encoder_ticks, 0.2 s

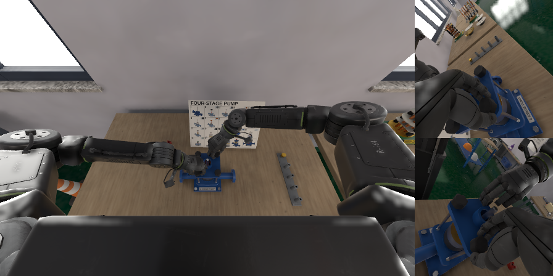R joints 77 33 -107 96 114 -50 -74, 400 -42 1025, 0 0 -100, -52 85 0, 26, tips 13 19 104, 20 58 105, 5 56 106, -8 33 55, -18 33 50. L joints 65 47 -106 129 45 -40 15, 313 44 1024, -1 1 -100, -20 98 1, 23, tips 12 -21 105, 21 -57 106, 6 -58 106, -8 -34 55, -18 -33 50. Torso joints 933. Base. Head 0 57. Camera 124 1 1589, 54 0 -84, 0 -100 0
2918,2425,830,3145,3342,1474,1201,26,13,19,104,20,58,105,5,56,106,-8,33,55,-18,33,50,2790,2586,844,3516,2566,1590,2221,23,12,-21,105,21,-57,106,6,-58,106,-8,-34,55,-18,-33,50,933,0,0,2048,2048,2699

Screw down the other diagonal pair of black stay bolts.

2916,2419,836,3134,3349,1454,1177,0,15,44,96,19,45,101,5,47,101,-8,33,53,-18,33,49,2775,2591,856,3521,2533,1585,2253,6,16,-51,92,18,-42,100,5,-41,98,-8,-34,52,-17,-33,48,933,0,0,2048,2047,2699
